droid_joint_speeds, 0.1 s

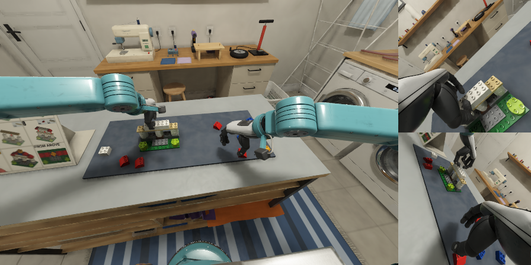R joints 89 60 -84 137 58 -66 49, 426 -158 945, 0 0 -100, 85 53 0, 46, tips 15 16 124, 24 77 125, 6 77 125. L joints 111 34 -106 108 58 -69 82, 561 118 964, 2 -1 -100, -100 2 -2, 10, tips 17 -29 105, 18 -65 106, 7 -45 63. Torso joints 263. Base. Head -7 47. Camera 164 -10 1317, 68 -8 -73, -12 -99 0

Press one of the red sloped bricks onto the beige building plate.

[-0.17, -0.07, 0.03, 0.09, -0.51, -0.78, 1.24, 0.52, 0.000, 0.000, 0.000, 0.000, 0.000, 0.000, 0.000, 0.000, 0.000, 0.11, 0.47, 0.03, 0.26, 0.12, 0.06, -0.35, 0.88, 0.000, 0.000, 0.000, 0.000, 0.000, 0.000, 0.000, 0.010, 0.020, 0.000, 0.000, 0.000, 0.00, 0.00, 0.00]
